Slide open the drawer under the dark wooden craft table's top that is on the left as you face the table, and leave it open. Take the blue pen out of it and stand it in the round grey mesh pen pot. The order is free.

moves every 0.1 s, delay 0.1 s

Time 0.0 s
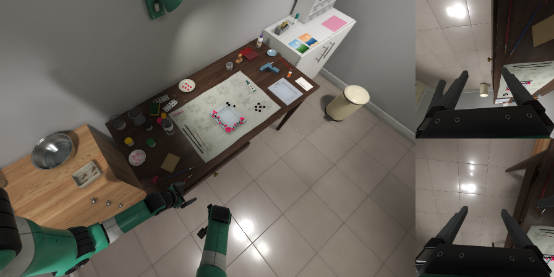C565 R510717254500600500439500579080e501613212 L479716283538588529439500579080e416626234

hold
B502499500
B507495501
B515490501
B524484502
B532479503
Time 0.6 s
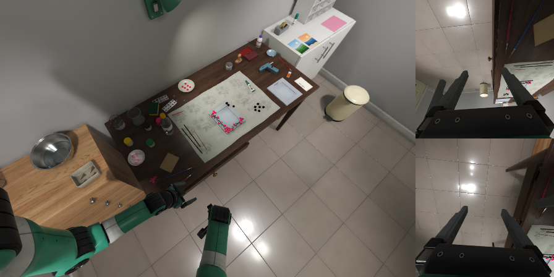C565 R510717254500600500439500579080e503613212 L479716282538588529439500579080e418626234

B538474504
B544470504
B549466504
B554463505
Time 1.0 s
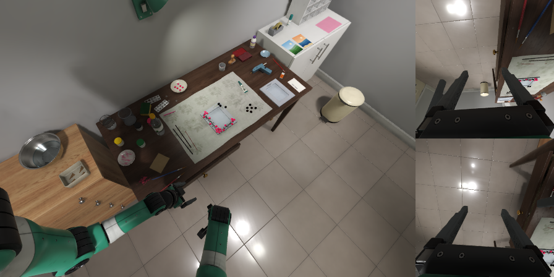C565 R510717254500600500439500579080e504613212 L479716283538588529439500579080e419626234

B558461506
B561459506
B562458506
B562458505
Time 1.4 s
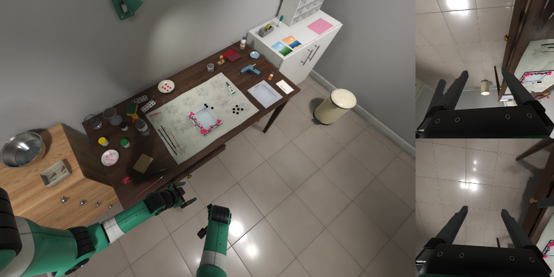C565 R510717254500600500439500579080e505613212 L479716283538588529439500579080e420626234

B561459506
B560460505
B557461505
B553464505
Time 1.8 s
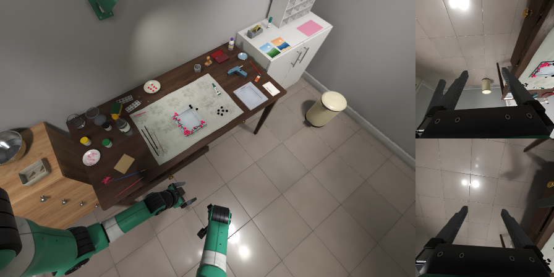C565 R510717254500600500439500579080e504613212 L479716283538588529439500579080e419626234

B548467505
B542471504
B536475503
B529480503
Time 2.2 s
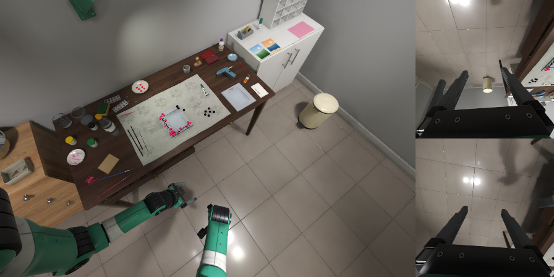C565 R510717254500600500439500579080e503613212 L479716283538588529439500579080e418626234

B522486502
B514491501
hold
hold
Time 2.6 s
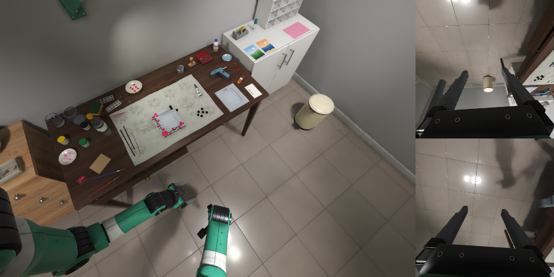C565 R510717254500600500439500579080e501613211 L479716283538588529439500579080e416626234

hold
hold
hold
hold
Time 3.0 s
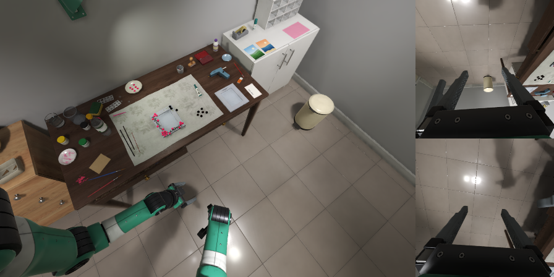C565 R510717254500600500439500579080e501613212 L479716283538588529439500579080e416626234

R500505500504500499500 L492500503500495500476
R500509499509500498500 L483500506500489500500
R498510495515500497500 L471499510501482500500
R498506491520500496500 L464499512501477500500
R496496485523500495500 L458498514501474500500
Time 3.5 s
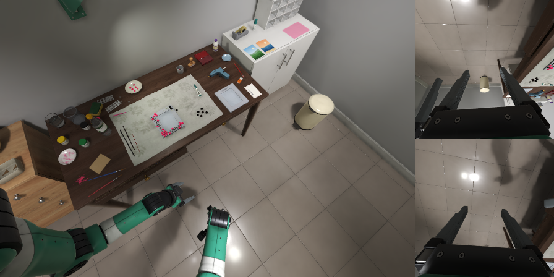C565 R510719254501600507439496579080e500618205 L475716284536588532433500574066e415626233

R496484479524500494500 L456498514501473500500
R494469474525500494500 L455498514502472500500
R494456471525500494500 L455498514502472500500
R493445469524500495500 L455498513502471500500
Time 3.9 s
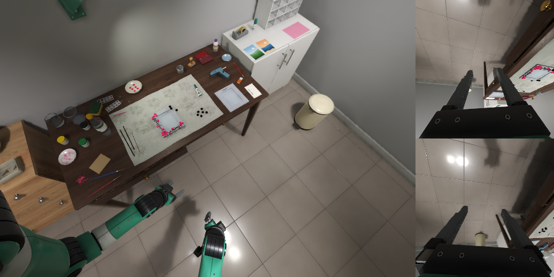C565 R509715247507594533438478576080e492629171 L461716288525587542414500550056e413624226

R493438469522500495500 L456497513502471500500
R494433471520500496500 L456498512502471500500
R494432472519500496500 L456498511502471501500
R495431475517500496500 L456498511502471501500
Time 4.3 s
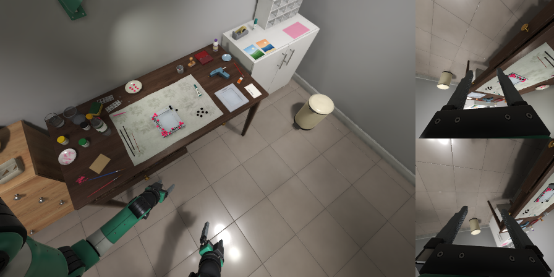C565 R507700239511585551437466570080e488627151 L450715292513587548404500526056e414623223

R495433476516500496500 L457498510502471501500
R496439480513500497500 L457498509502471501500
R496449484511500498500 L458498509503472501500
R498465490 L459498508503472501500
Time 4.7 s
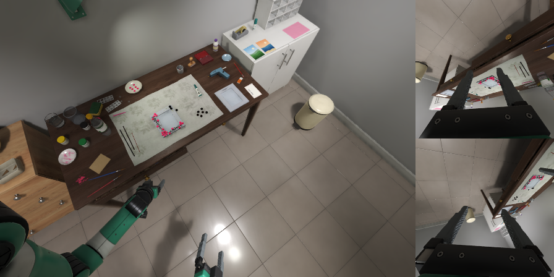C565 R505677231514574565435457563080e484619130 L436715295496586551400500493056e419623220

L459499508503472501500
L460498508502472501500
R500498500 L461498507502472501500
L465498506502475501500
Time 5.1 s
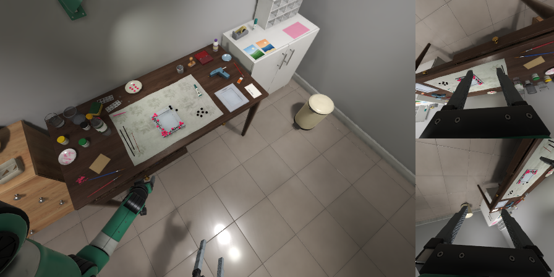C565 R505671229515571569435454561080e483617127 L423714297481584550406500465056e424624220

L470498504502479501500
L480499503502486501500
hold
hold
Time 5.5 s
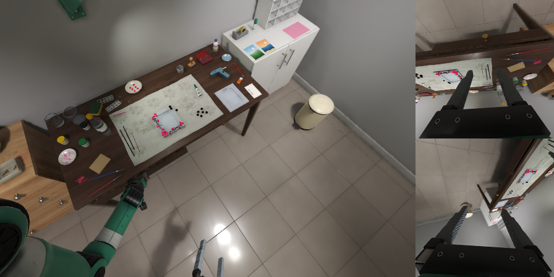C565 R505671229515571569435454561080e483617127 L415714298470583547415500447056e427625222

hold
hold
hold
R500501500 L500501500
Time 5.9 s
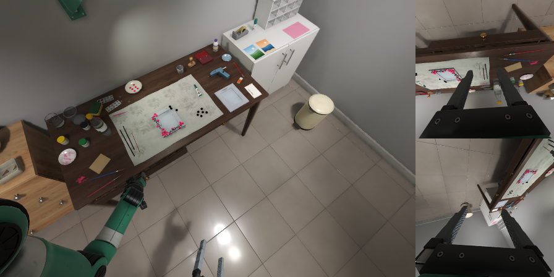C565 R505671229515571569435454561080e483617127 L414714298469583546417500444056e427625222

R500505500e501504499 L500504500e500505500
R500511500e501510499 L500510500e500510500
R500517500e501518499 L500517500e500518499
R500524500e500524499 L500524500e500524500
R500530500501500500500e500528500 L500531500e501528502
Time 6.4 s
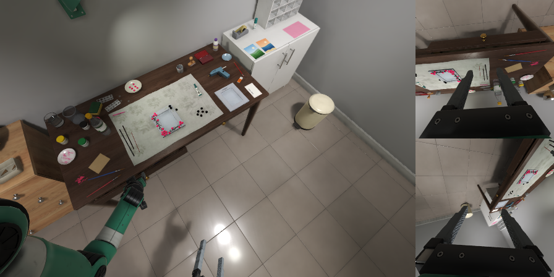C565 R505671229515571569435454561080e483617127 L414714298469583546417500444056e427625222

R500535500e500529500 L500535500e501530503
R500534500e501530500 L500534500e501530503
R500532500e501530500 L500532500e501530501
R500530500e501530500 L500530499e500530500
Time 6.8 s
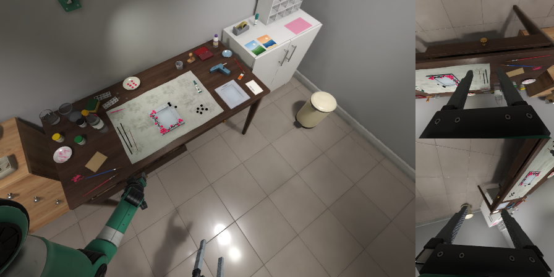C565 R505672229515571569435454561080e483617127 L414715298469583547417500445056e427625223

R500530500e500530500 L500530499e500530500
R500531500e500530500 L500531499e500530500
R500530500e500530500 L500530500e500530500
R500530500e500530500 L500530500e500530500
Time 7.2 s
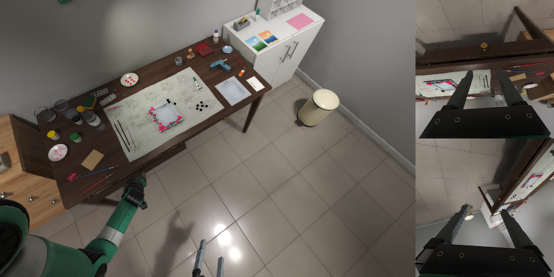C565 R505673229515570569435454561080e483619127 L414716298469583547417500444056e427626223

R500529500e500530500 L500529500e500530500
R500529500e501530500 L500529500e500530500
R500530500e501530500 L500530500e500530500
R500530500e501530500 L500530500e500530500
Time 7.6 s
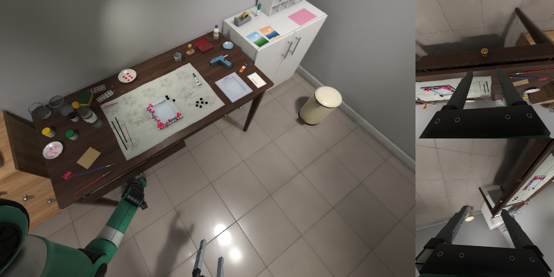C565 R505672229515570569435454561080e483619127 L414715298469583547417500444056e427626223

R500530500e500530500 L500530500e500530500
R500529500e500530500 L500529500e500530500
R500529500e500530500 L500529500e500530500
R500529500e500530500 L500529500e500530499
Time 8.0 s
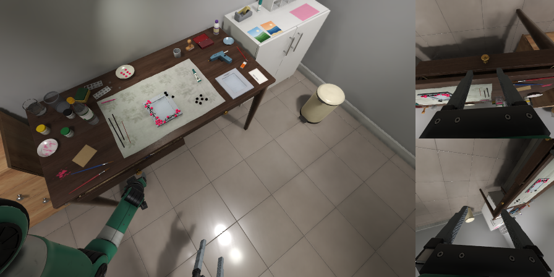C565 R505672229515570569435454561080e483619127 L414715298469583547417500444056e427626223

R500530500e500530500 L500530500e500530500
R500530500e500530500 L500530500e500530500
R500528500e500530500 L500528500e500529499
R500523500e500529499 L500524500e500529496
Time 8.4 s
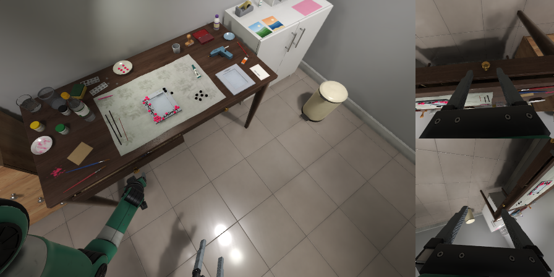C565 R505672229515570569435454561080e483617127 L414715298469583546417500444056e427625223

R500517500e500523499 L500517500e500522496
L500510500
hold
hold
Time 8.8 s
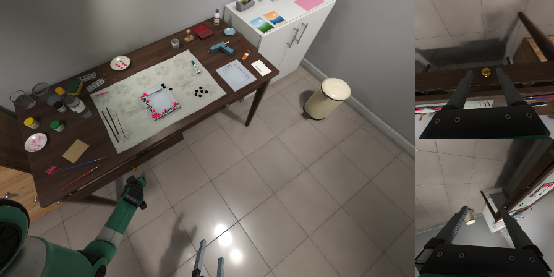C565 R505671229515570569435454561080e483617127 L414714298469583546417500444056e427625222

hold
hold
L493504510501499500500
L485508520503499501500
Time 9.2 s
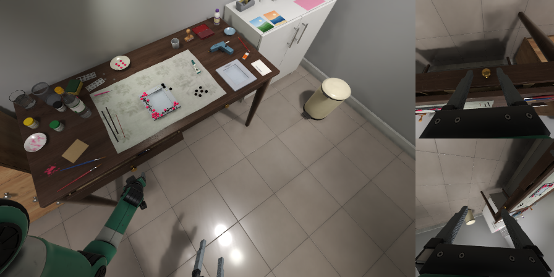C565 R505671229515570569435454561080e483617127 L414714298469583546417500444056e427625222

L478511530504499502500
L476512533505500503500
L477511530505500504500
L481509526505500503500
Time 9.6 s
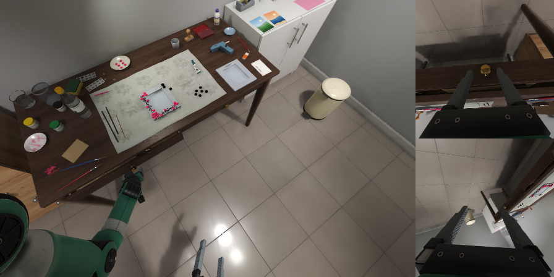C565 R505671229515570569435454561080e483617127 L407717308466580550417500444056e431627231

L485507520
L489505516503500502500
hold
hold
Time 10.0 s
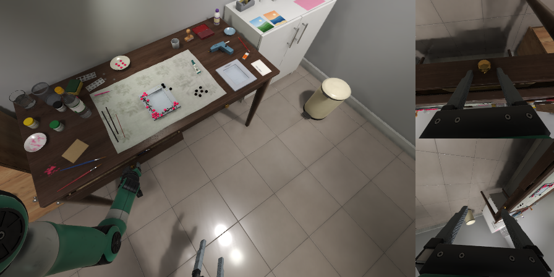C565 R505671229515570569435454561080e483617127 L403719313465577553417500444056e432628238

hold
L499500502500500500470
hold
hold
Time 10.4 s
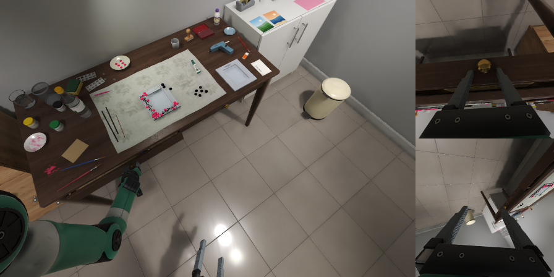C565 R505671229515570569435454561080e483617127 L403719313464577553417500444040e431628238

L499500502
hold
L499500502500500500497
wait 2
L500502500
L502504497498500499500
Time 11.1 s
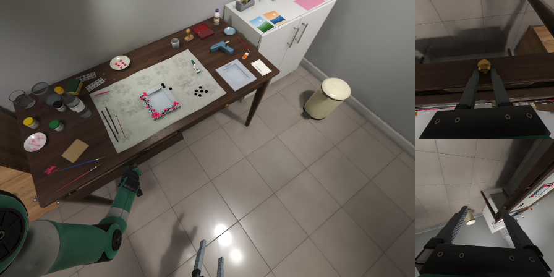C565 R505671229515570569435454561080e483617127 L403719313464577553417500444027e431628238

L506507491496499497490
L511510484492499495500
L513511480491499494500
L514511480
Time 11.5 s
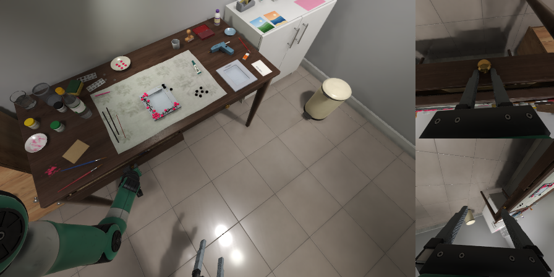C565 R504671229515570570435454561080e483617127 L404719312466579551417500444027e432628237

L512511482
hold
hold
hold
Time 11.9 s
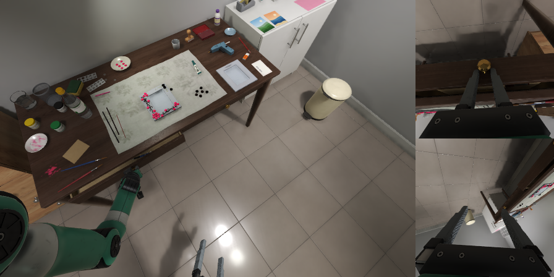C565 R504671229515570570435454561080e483617127 L406719310467581549417500444027e432628235

hold
hold
hold
B500499500
B499494500
